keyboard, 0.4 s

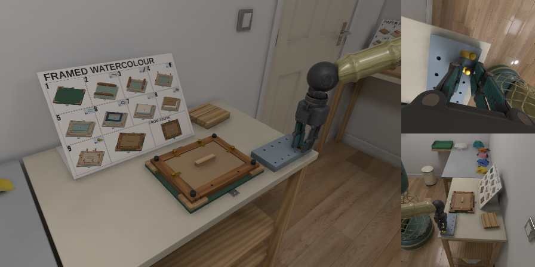R 367 473 737, 0 100 0, 61 0 -79, 23. Camera 1316, 3 52 85, 100 -5 0

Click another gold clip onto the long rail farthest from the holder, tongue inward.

> x17
